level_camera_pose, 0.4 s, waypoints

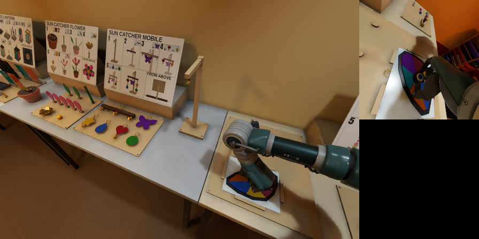R 256 528 220, 0 100 1, 76 1 -65, 17, tips 16 24 106, 18 69 107, 7 43 65, -9 41 58, -21 40 53. Base. Camera 537, 0 70 71, 100 0 0
R564632305500600501576501435017t500500500i500500500m500500500r500500500l500500500 B500500500

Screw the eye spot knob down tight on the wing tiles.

R564632306501600501492501400003t502511496i502488495m500501498r499501499l500500499
